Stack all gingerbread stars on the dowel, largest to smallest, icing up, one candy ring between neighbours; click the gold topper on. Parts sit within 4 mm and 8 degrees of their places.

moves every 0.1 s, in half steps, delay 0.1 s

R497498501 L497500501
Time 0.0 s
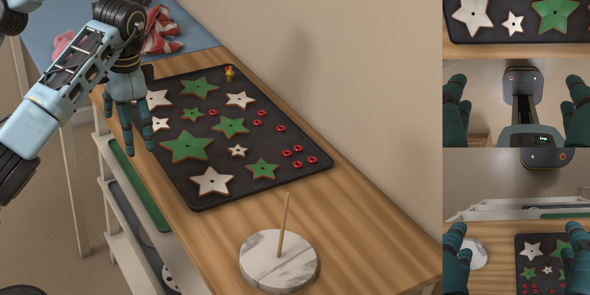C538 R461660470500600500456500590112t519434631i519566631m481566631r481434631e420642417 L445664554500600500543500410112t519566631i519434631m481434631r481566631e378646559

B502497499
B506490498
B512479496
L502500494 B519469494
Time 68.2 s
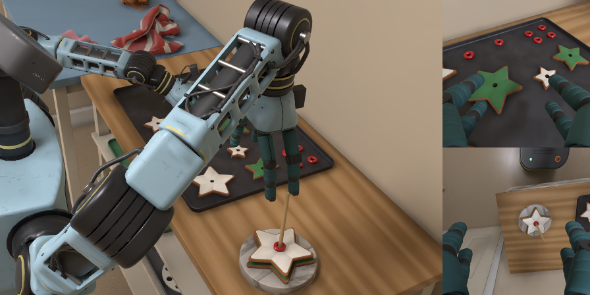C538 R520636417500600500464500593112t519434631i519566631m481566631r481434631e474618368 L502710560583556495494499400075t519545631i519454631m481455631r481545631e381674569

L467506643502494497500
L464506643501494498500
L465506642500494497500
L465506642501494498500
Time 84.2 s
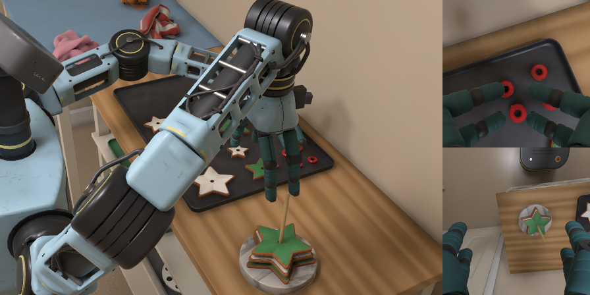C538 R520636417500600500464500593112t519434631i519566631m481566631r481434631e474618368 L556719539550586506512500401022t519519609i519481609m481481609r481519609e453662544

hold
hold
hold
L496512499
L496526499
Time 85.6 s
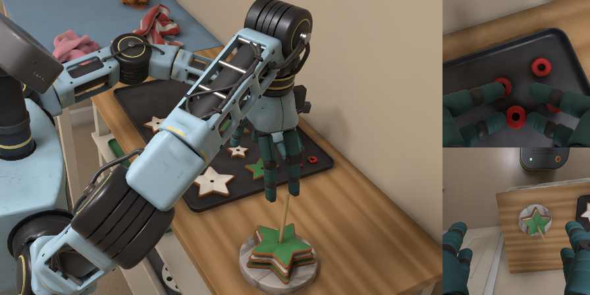C538 R520636417500600500464500593112t519434631i519566631m481566631r481434631e474618368 L556725539550586506512500401022t519519609i519481609m481481609r481519609e453665544

hold
Lt500495500i500505500m500505500r500495500
Lt500495500i500505500m500505500r500495500
Lt500495500i500505500m500500501r500499500
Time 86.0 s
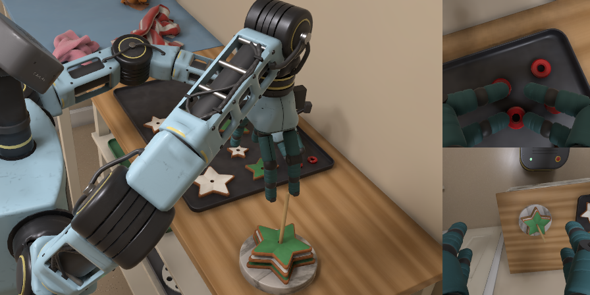C538 R520636417500600500464500593112t519434631i519566631m481566631r481434631e474618368 L557725539550587506512500401012t519514609i519485609m481486609r481515609e454665544

Lt500500499i500501499m500501499r500498499
Lt500500499i500502498m500504497r500496497
L499494502t500501499
L497478500t500499499i500502498m500505497r500495497
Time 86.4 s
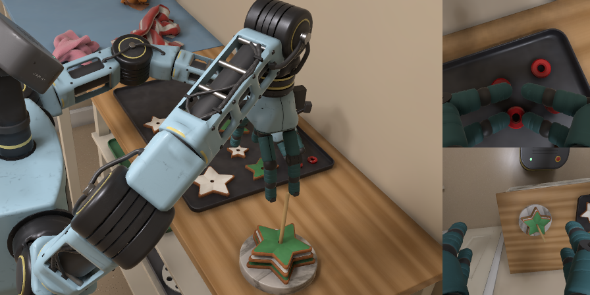C538 R520636417500600500464500593112t519434631i519566631m481566631r481434631e474618368 L557725539550587506512500401007t519512608i519489608m481486609r481514609e454665543

L498456496t500499499
L494432475500502500500t500499499i500502498m500506496r500494496
L491414448500504500500t500499499
L484412418500508500500i500502499e496446485
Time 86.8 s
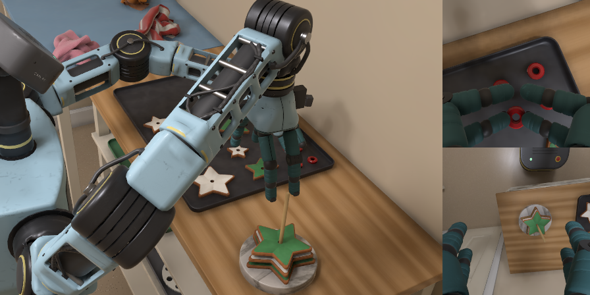C538 R520636417500600500464500593112t519434631i519566631m481566631r481434631e474618368 L556719537550587506512500401004t519511607i519490606m481486609r481514609e453662544

L483416397502510501500
L480422384500512503500
L479426379500514503500
L479426376499514502500r500494496
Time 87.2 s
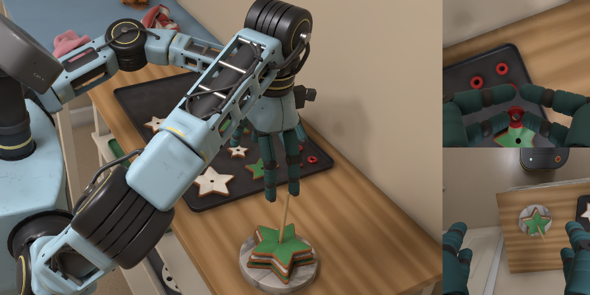C538 R520636417500600500464500593112t519434631i519566631m481566631r481434631e474618368 L554705521550587504507500400002t519511607i519492605m481486609r481514609e453654541

L479428376499514502500m500506496
L479428376500514503500
L479428376500516503500
L480428374499516502500
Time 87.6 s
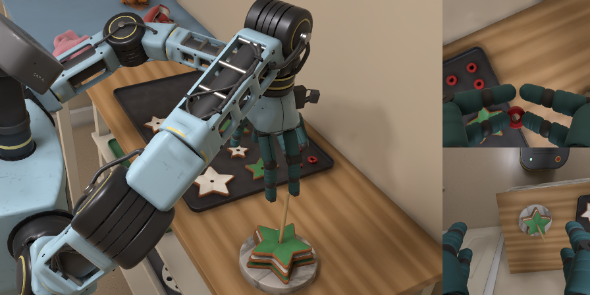C538 R520636417500600500464500593112t519434631i519566631m481566631r481434631e474618368 L551694502549587500499501400002t519511607i519492605m481486609r481514609e454647535

L479428376499516502500
L479428376499514502500
L479428376499514502500
L479432376499514502500
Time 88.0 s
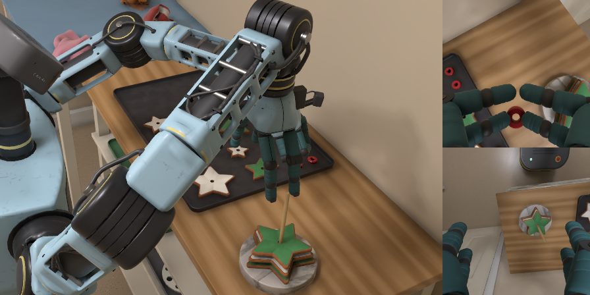C538 R520636417500600500464500593112t519434631i519566631m481566631r481434631e474618368 L548683482548588496491500400002t519511607i519492605m481486609r481514609e456643525

L477440372499514502500
L476456369500514500500
L476472369500512500500
L480490384500508500500
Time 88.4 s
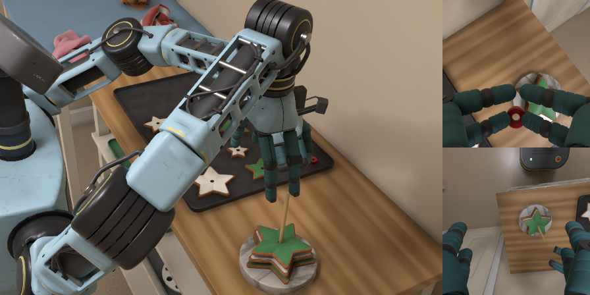C538 R520636417500600500464500593112t519434631i519566631m481566631r481434631e474618368 L545674461546588492483500401002t519511607i519492605m481486609r481514609e458640512

L483500407500506500500
L487502440
hold
hold
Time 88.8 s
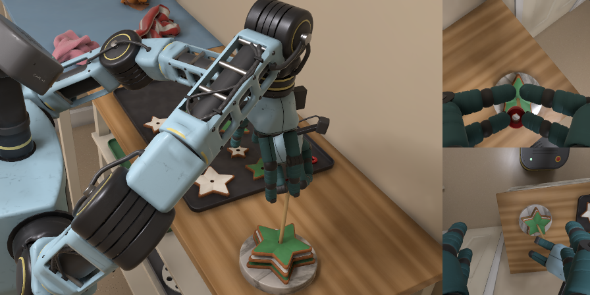C538 R520636417500600500464500593112t519434631i519566631m481566631r481434631e474618368 L543674447546589491480501402002t519511607i519492605m481486609r481514609e459640500

hold
hold
L497500500
hold
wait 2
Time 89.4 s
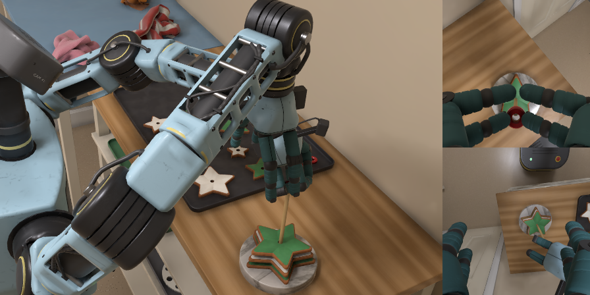C538 R520636417500600500464500593112t519434631i519566631m481566631r481434631e474618368 L543674446546588491480500402002t519511607i519492605m481486609r481514609e459640499

L496500502
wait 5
L496504502
L496508502
L496512502
L498514503
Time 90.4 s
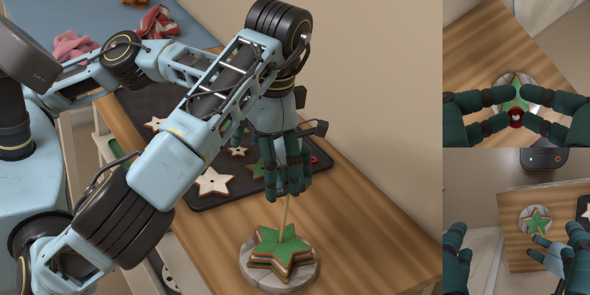C538 R520636417500600500464500593112t519434631i519566631m481566631r481434631e474618368 L543675446546588491480500402002t519511607i519492605m481486609r481514609e459641499

L498514503
L496514502e500500500
L496514502
L497514500
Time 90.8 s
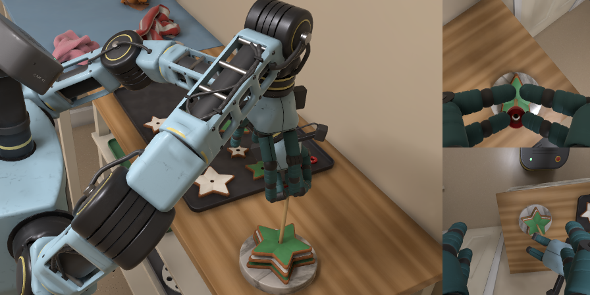C538 R520636417500600500464500593112t519434631i519566631m481566631r481434631e474618368 L543677447546588491480500402002t519511607i519492605m481486609r481514609e459641500

L497514500
L497514500
hold
hold
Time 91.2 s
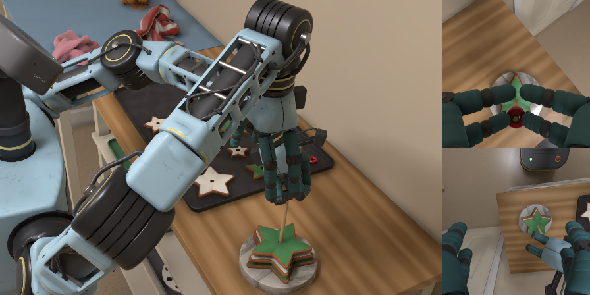C538 R520636417500600500464500593112t519434631i519566631m481566631r481434631e474618368 L543679446546588491480500402002t519511607i519492605m481486609r481514609e459641501

hold
L496500502
hold
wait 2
L496514502498500493500
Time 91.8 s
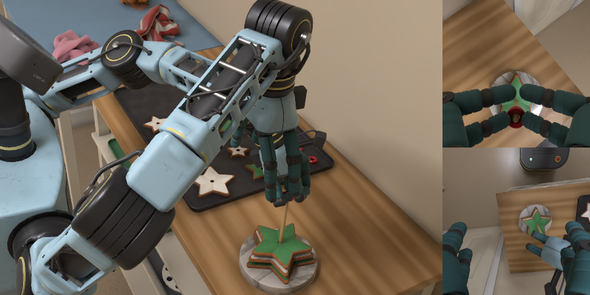C538 R520636417500600500464500593112t519434631i519566631m481566631r481434631e474618368 L543680447546588491480500402002t519511607i519492605m481486609r481514609e459641501

L496532502496500482500
L493552502493500470500
L492566504492500461500
L488576503490502457500
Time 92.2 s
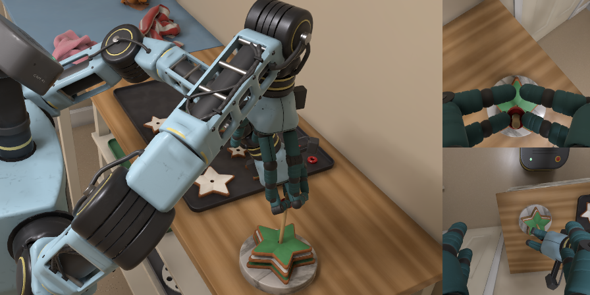C538 R520636417500600500464500593112t519434631i519566631m481566631r481434631e474618368 L543685447555583490481501402002t519511607i519492605m481486609r481514609e459640506

L486582502491502456500
L486586502490502460500
L486586502491502466500
L487580500
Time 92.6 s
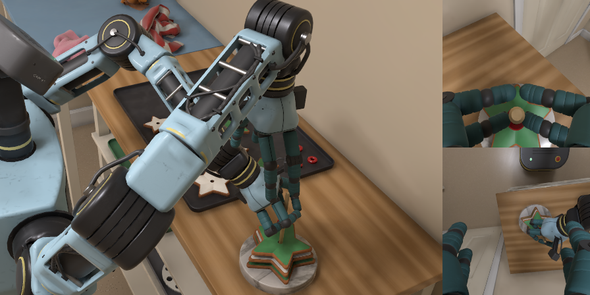C538 R520636417500600500464500593112t519434631i519566631m481566631r481434631e474618368 L542698447573567486481501402002t519511607i519492605m481486609r481514609e456637511

L490568500496502489500
L493544500
hold
hold
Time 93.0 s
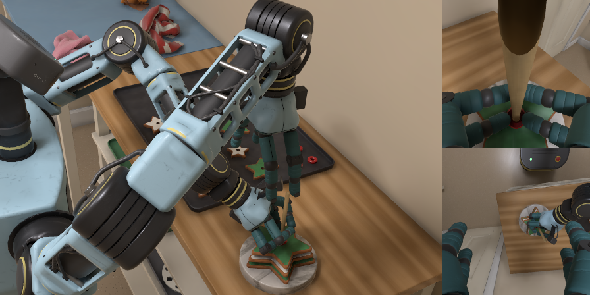C538 R520636417500600500464500593112t519434631i519566631m481566631r481434631e474618368 L542708447578561484480500402002t519511607i519492605m481486609r481514609e458640511

hold
L497502500
hold
hold
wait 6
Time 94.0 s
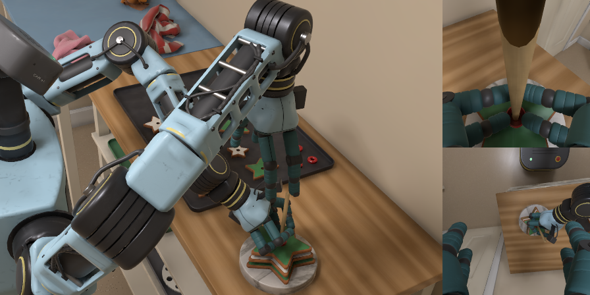C538 R520636417500600500464500593112t519434631i519566631m481566631r481434631e474618368 L541708447577561484480500402002t519511607i519492605m481486609r481514609e458640511

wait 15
Le509520514
Le521554538
L498500499e528588556
Le530614560
Lm500507496e526628552
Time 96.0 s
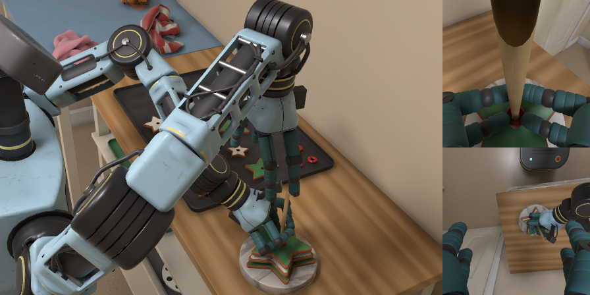C538 R520636417500600500464500593112t519434631i519566631m481566631r481434631e474618368 L541708447577561484480500402002t519511607i519492605m481485609r481513609e460646516

L497500500e520636540
L497500500500500497500e513640530
Le506642512
L492490504t500502503i500498504m500506499r500497500e498612509
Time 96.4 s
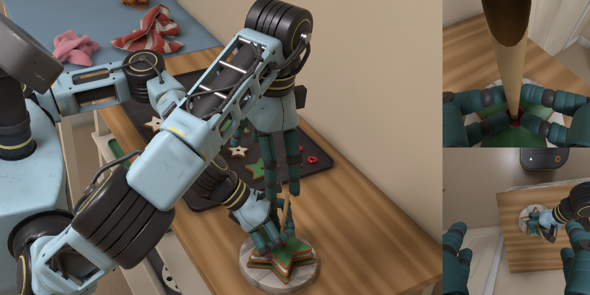C538 R520636417500600500464500593112t519434631i519566631m481566631r481434631e474618368 L541708446577561484479500402002t519511607i519492605m481485609r481512608e464666523

L482470507t500512514i500487515m500495510r500509512e496564509
L455456516500500500500t500525521i500474522m500481518r500522519e488526529
L420454530500506500500t500530520i500471520m500476518r500526519
L402470556498514499500m500476513r500525513
